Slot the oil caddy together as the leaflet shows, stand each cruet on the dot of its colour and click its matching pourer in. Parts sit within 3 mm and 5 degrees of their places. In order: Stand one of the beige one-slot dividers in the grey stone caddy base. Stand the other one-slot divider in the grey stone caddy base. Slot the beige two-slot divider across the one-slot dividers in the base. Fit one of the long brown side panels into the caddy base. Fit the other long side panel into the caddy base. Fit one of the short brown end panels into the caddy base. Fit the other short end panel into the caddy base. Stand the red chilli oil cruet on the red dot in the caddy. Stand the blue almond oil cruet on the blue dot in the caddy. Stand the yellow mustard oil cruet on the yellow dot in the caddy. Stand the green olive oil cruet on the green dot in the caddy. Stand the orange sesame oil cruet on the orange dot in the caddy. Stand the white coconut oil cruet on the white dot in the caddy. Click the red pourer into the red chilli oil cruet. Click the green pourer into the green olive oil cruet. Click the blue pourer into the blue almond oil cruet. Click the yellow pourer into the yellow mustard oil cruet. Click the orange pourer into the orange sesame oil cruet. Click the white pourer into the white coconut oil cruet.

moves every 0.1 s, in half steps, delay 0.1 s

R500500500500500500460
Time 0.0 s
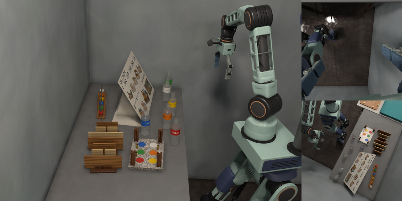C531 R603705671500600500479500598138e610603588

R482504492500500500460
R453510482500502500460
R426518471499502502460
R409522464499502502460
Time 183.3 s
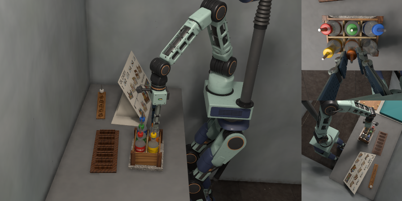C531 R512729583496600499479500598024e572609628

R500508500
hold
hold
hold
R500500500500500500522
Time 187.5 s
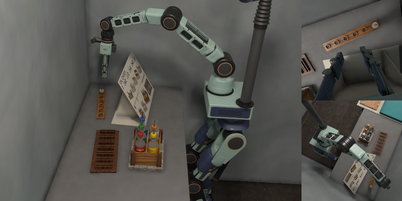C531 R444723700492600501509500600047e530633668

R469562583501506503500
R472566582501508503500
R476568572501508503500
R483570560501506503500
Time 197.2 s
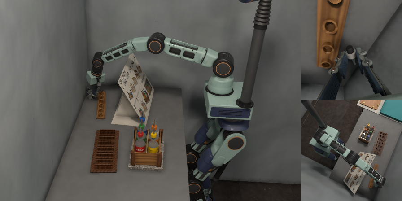C531 R422770716480595525418498442024e515669679

R516430472500514500500
R532436446500526500500
R538440425501532498500
R537446413502534496500
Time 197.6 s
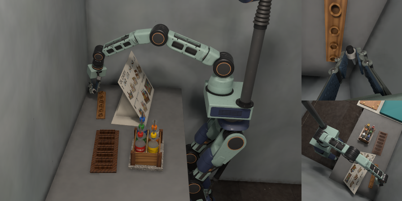C531 R427755708481594527412496453024e518656674

R532456405500534496500
R531460402499534497500
R531460402501532498500
R530460400501532498500e513484434
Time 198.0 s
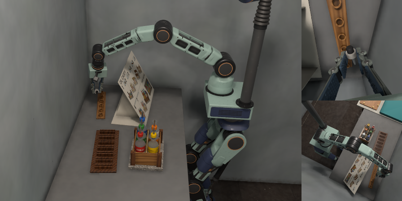C531 R433745688490595531403497477024e521646660

R530462400499532497500e512490436
R529464401499532497500
R529466401499532497500
R530466400501532498500
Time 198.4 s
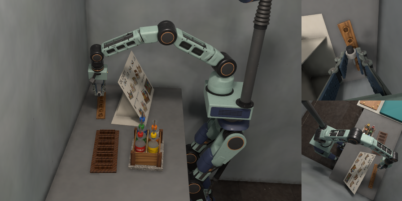C531 R440737666498595532400497501024e524643646

R531466402501532498500
R535466402498530499500
R539470403498530499500
R543472403499532497500
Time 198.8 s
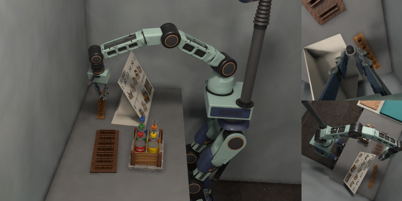C531 R447729644505595531403497524024e527642636

R545474404501532498500
R547476405501530498500
R551476406499530497500
R551478406498532499500
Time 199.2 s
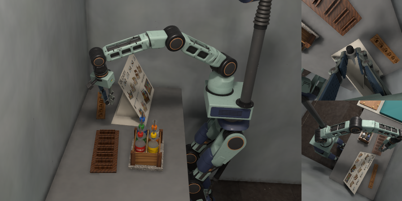C531 R457723623513595529412498547024e531642627

R551478406498532499500
R551476406499530497500
R552478407499530497500
R552480407499532497500
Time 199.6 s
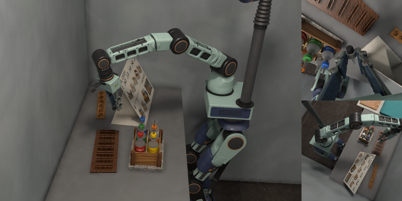C531 R468718602520595525425498566024e534643620

R552480407498532499500
R550482408500532500500
R552484407501532498500
R553488405499532497500
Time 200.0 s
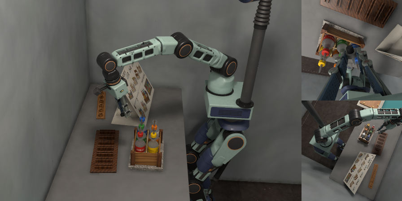C531 R480714581525595519444498583024e538645613

R552498407498532499500
R552508409498534499500
R549528414498534499500
R547550424498534499500
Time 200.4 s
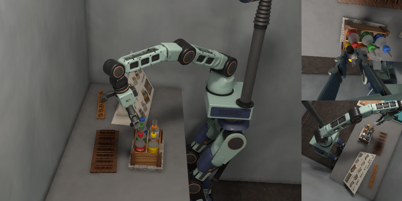C531 R491715560529595512466499594024e540649606

R544568436498532499500e525502472
R542580446498532499500
R539590454498532499500
R537592459500530500500
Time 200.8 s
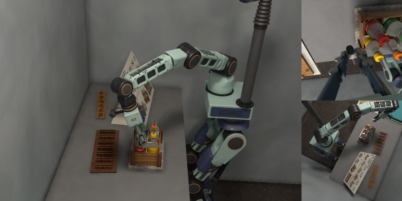C531 R501730547532595504490499600024e545651600

R535594463499530502500
R535596465497530501500
R531596472497530501500
R526594474500528500500
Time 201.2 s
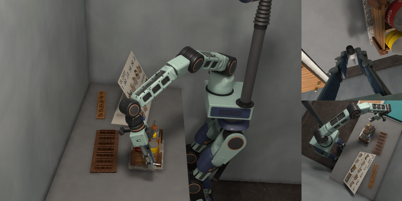C531 R509752539533594496513499599024e548654596

R519580482500522500500
R511566489499514502500
R504542495497508501500
R503526499
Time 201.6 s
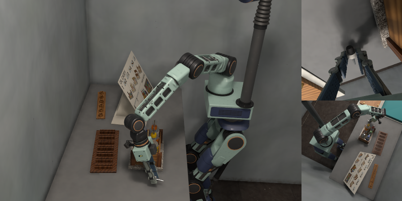C531 R513768535532594492527499596024e549660592

hold
R499502502
hold
hold
R500500500500500500522
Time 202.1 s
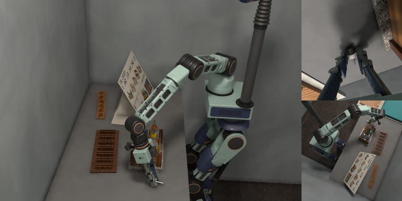C531 R513770535531594491528500596024e548661592

hold
hold
hold
hold
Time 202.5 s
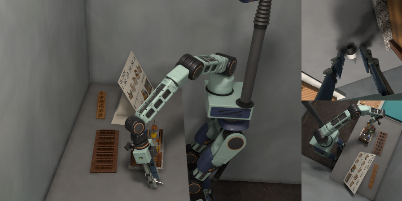C531 R513770535531594491528500596046e548661592

hold
Re486498512
Re476496520
Re475496522
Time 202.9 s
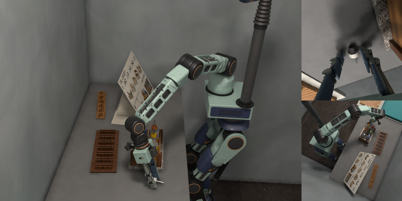C531 R513770535531594491528500596046e547661593

R500498500502500505500e487490514
R503496499505500515500
R507492499507500525500
R507490499509500530500
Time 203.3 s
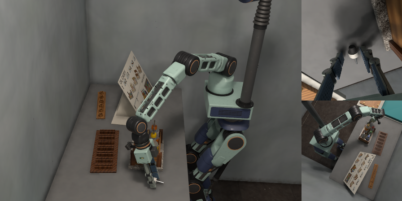C531 R513770535527596492528500596046e546658596

R507492499509500534500
R507492499511500535500
R510490498513500536500
R507490499512500538500
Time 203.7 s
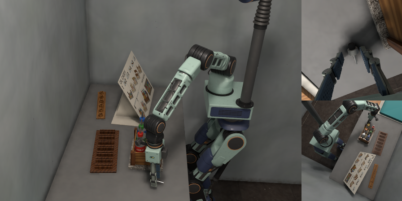C531 R514768535502600499528500596046e560648591

R507490499510500537500
R507490499511500535500
R507490499511500535500
R507490499510500537500
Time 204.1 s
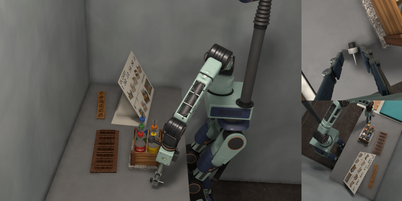C531 R516766535476597507528500596046e578646584

R509490499512500538500
R508490497512500538500
R507490499511500535500
R506490501510500533500
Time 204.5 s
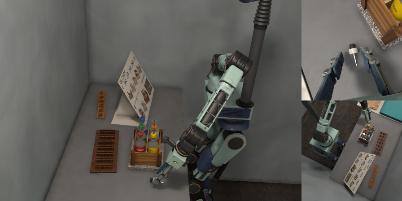C531 R517763534450586515528500596046e598651578

R506490501509500530500
R505494498507500525500
R503496499505500515500
hold
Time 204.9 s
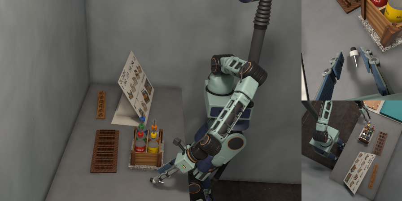C531 R519761534433572520528500596046e612660575

hold
hold
R494518504
R488534508
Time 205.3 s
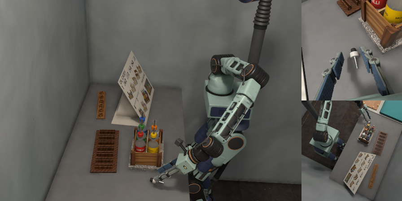C531 R519761534432570520528500596046e614662575

R488536508500502500500
R494532504
R497526503
R497518501
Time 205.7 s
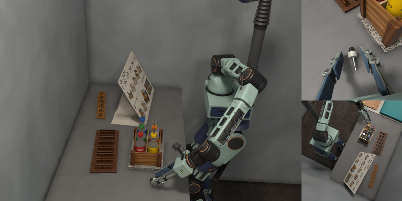C531 R517768535432570521529500596046e612667573

R497508501
R500504500
hold
hold
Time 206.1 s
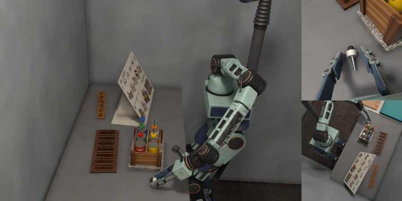C531 R516771535432570521529500596046e612668573

R500500500500500500460
R500500500500500500460
R500500500500500500460
R500500500500500500464
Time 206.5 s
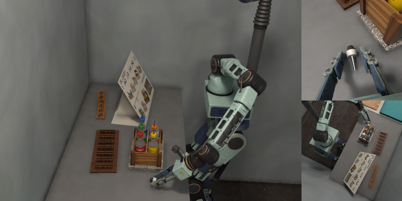C531 R516771535432570521529500596036e612668573

hold
hold
hold
hold
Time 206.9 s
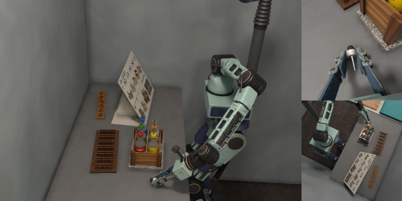C531 R516771535432570521529500596024e612668573

Re496496500
Re478484501
Re462472503
Re455470505
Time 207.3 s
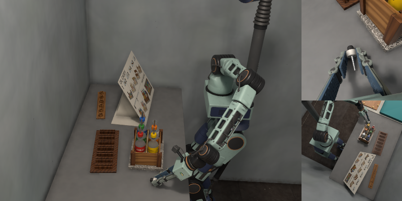C531 R516771535432570521529500596024e610667573

R500498500500500500500e452472506
Re451474508
Re449478509
R500500500500500500500e449482509
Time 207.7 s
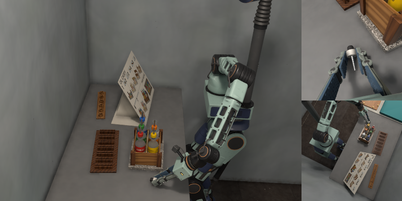C531 R517770535431570521529500596024e600661574

Re446486510
R500486500e451480512
R497460501
R500440504495504496500
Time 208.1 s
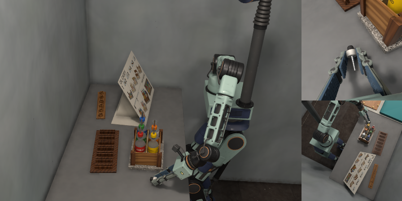C531 R516768535431570521529500596024e589657576

R505438513485512489500
R508442523478518484500
R511444531476520481500
R512442533474520480500
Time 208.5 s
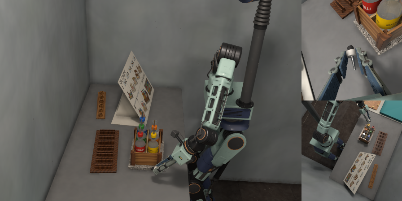C531 R518755539439578517538509592024e586642584

R513440536474520480500
R512440538474522480500
R511442540476522481500
R511444541476520481500
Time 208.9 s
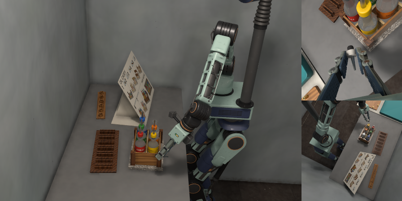C531 R520742547453588508553521582024e583624599

R512444542476520481500
R511442541474520480500
R509444541474520478500
R505446544474520478500
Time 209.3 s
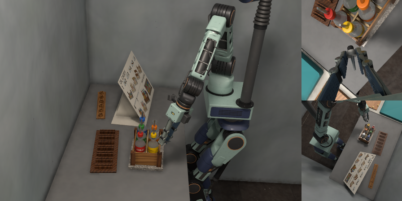C531 R523729556466594495568528568024e581611618

R503446545474520480500
R498450545474520480500
R491454546474520480500
R482460547474520480500
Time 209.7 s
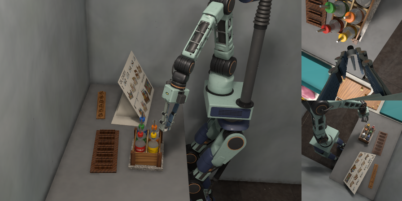C531 R523718566478596480581529550024e583603636

R477466549474520478500
R472472551474520478500
R467478551474520480500
R471488553475520483500
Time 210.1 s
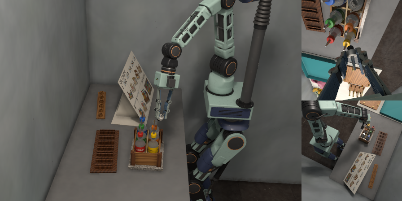C531 R518710577489592463592524531024e585600648

R477498555475518483500
R485510557474518480500
R490522554474520480500
R496532550473520482500
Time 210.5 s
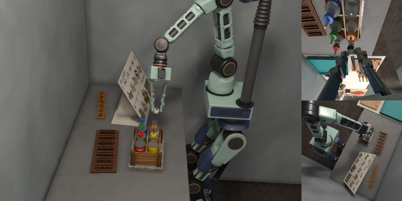C531 R513711590494584446598515513024e584600653

R500540546473520482500
R500542537477518484500
R499540528482516486500
R500532515489510491500
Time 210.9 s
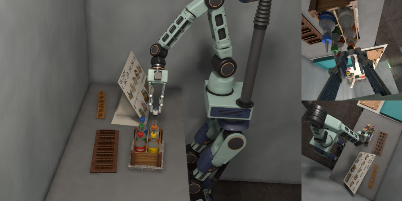C531 R513720599496573432600503497024e575602655

R501522507
R501512503
R500506500500500500500
R501502498
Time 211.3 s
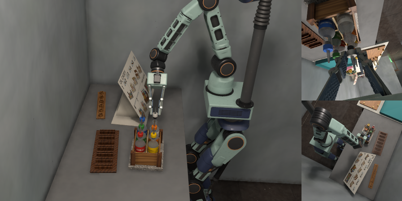C531 R513724601496571429600500494024e569604655

hold
hold
R499512502
R499524502
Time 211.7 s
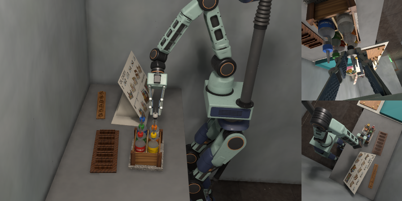C531 R513724601496570429600500494024e569604655

R499528502
R502528501
R501526498
R499524497
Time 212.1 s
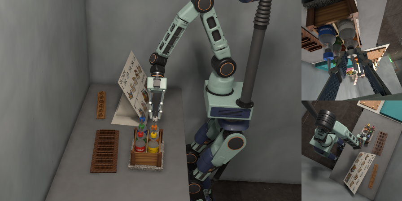C531 R514730601496570429600500494024e564606655

R501514498
hold
R501510498
hold
R500508500
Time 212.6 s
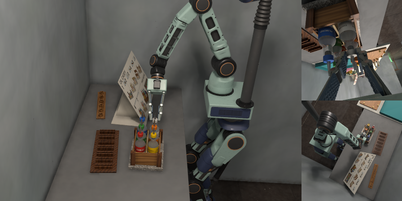C531 R513731601496570428600500494024e562607654

R500494500
R499480502
R502478501
hold
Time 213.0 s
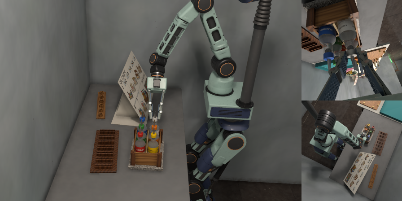C531 R513729601496571429600500494024e564606655

hold
hold
R498508499
R497516497
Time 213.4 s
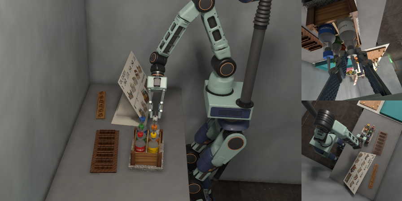C531 R514729601496570429600500494024e565606655

R497516497
R499508497
hold
R502502501
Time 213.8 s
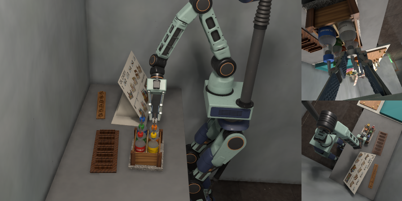C531 R513731600496570429600500494024e562607654

hold
hold
R500500500500500500518
hold
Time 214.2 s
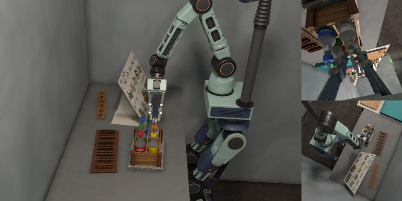C531 R513731600496570429600500494024e562607654

hold
hold
hold
hold
R500496500
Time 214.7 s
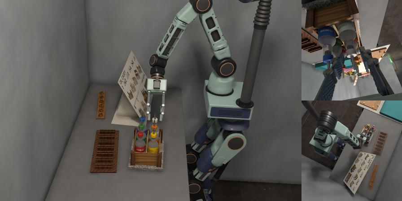C531 R513731600496570429600500494043e562607654

R500474500
R499448502
R496424505
R489414506
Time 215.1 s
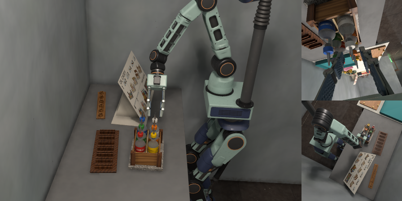C531 R513724601496570429600500494042e567605655

R481412509
R477416514
R479428515
R485446511
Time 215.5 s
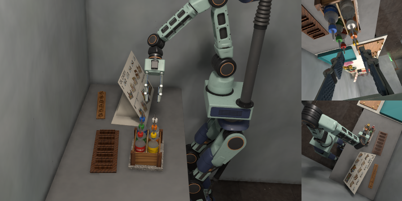C531 R509704603495571429600500494042e580600657

R491470505
R496490500
hold
hold
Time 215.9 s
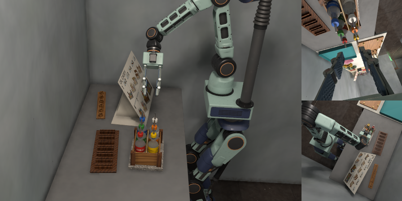C531 R507699604496570429600500494042e583600658

hold
hold
hold
hold
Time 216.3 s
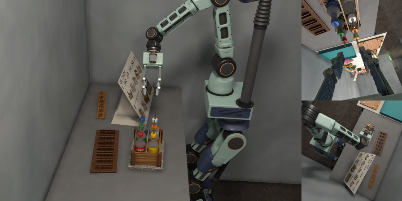C531 R507699604496570429600500494042e583600658

hold
hold
hold
hold
